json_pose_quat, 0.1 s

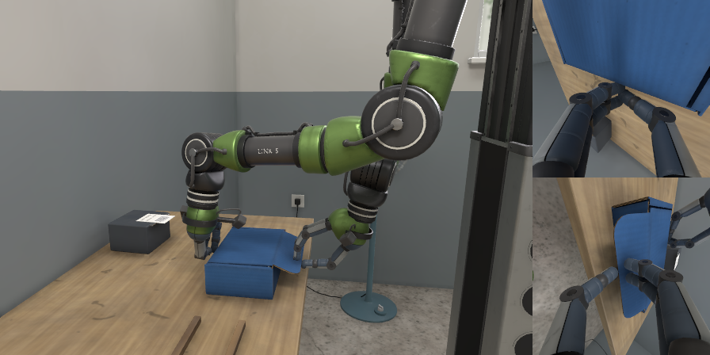R 289 20 54, 79 0 -62, 62 0 79, 9, tips 0 -13 146, 12 13 146, -12 13 147. L 496 29 66, 11 -57 -81, 8 82 -57, 0, tips 0 5 144, 12 -3 146, -12 -4 146. Base. Camera 248 768 396, 16 -96 -22, -99 -16 0
{"right": {"position": [0.289, 0.020, 0.054], "rotation": [0.309, 0.636, 0.636, 0.309], "gripper": 0.009, "thumb": [0.000, -0.013, 0.146], "index": [0.012, 0.013, 0.146], "middle": [-0.012, 0.013, 0.147]}, "left": {"position": [0.496, 0.029, 0.066], "rotation": [0.067, 0.021, 0.951, -0.301], "gripper": 0.000, "thumb": [0.000, 0.005, 0.144], "index": [0.012, -0.003, 0.146], "middle": [-0.012, -0.004, 0.146]}, "base": [0.000, 0.000, 0.000]}

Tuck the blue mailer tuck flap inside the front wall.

{"right": {"position": [0.301, 0.019, 0.040], "rotation": [0.337, 0.622, 0.621, 0.338], "gripper": 0.008, "index": [0.012, 0.012, 0.146], "middle": [-0.012, 0.012, 0.147]}, "left": {"position": [0.495, 0.029, 0.065], "rotation": [0.066, 0.020, 0.951, -0.300], "thumb": [0.000, 0.004, 0.144], "index": [0.012, -0.002, 0.146], "middle": [-0.012, -0.003, 0.146]}}
